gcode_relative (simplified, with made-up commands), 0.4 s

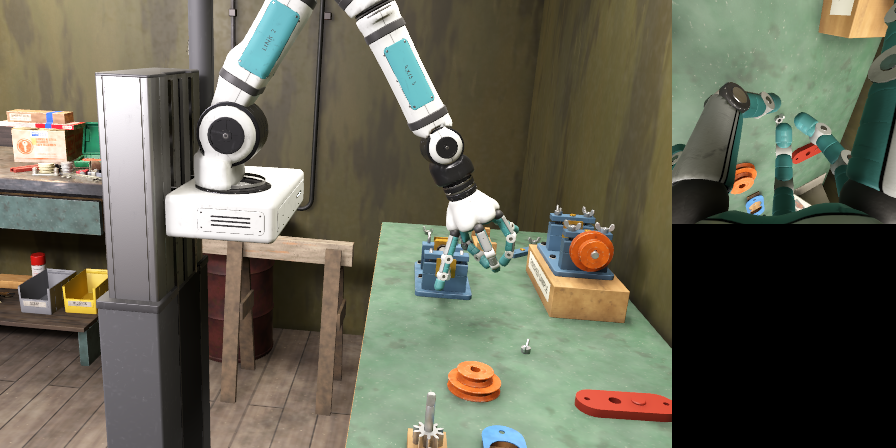R 570 24 131, 47 2 -88, 55 -78 28, 21, tips 0 -19 145, 111 -36 131, 11 15 145, -11 15 145, -111 -36 131. Base. Camera 383 -1161 528, -10 96 -28, 99 11 4

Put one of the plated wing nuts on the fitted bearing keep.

G91 G1 X37.1 Y-67.0 Z-29.6 A-8.5 B9.8 C15.8 S27.4
M100 (thumb) 0.0 -2.4 1.6
M100 (middle) 1.0 1.8 1.1
M100 (ring) -1.8 1.7 1.1
M100 (little) -0.5 -1.2 -1.2
